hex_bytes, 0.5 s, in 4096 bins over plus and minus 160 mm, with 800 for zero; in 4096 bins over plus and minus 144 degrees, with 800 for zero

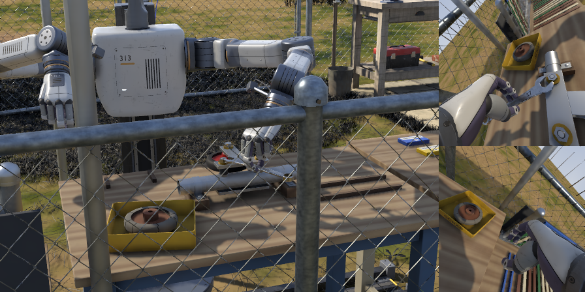R -373 428 1438, 0 100 0, 17 0 -99, 45, tips 15 17 124, 24 76 126, 6 77 125, -10 40 66, -21 39 59. L 79 532 1453, 0 100 0, 68 0 73, 13, tips 15 -32 125, 24 -60 126, 6 -61 125, -11 -43 56, -22 -42 51. Base. Camera 651, -1 31 95, 100 2 0

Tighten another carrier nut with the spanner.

8008008008008008008948008008008008008008008008008008008008008008008787F68248008007F9FEE800800800800800800800800800800800800800800800800800800
